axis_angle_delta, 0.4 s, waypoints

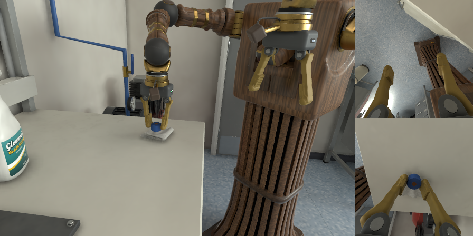R 532 -117 944, 1 0 -100, 60 -80 1, 29. L 428 186 1102, 0 0 -100, 0 -100 0, 100. Camera 889 425 1230, -58 -72 -38, -79 62 3

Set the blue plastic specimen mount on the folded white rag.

right position: -3.6 -4.0 -0.8; rotation: -0.29 0.87 0.40 0.9; gripper: 2.0
left position: 0.0 0.1 0.0; rotation: 0.95 -0.32 0.07 0.1
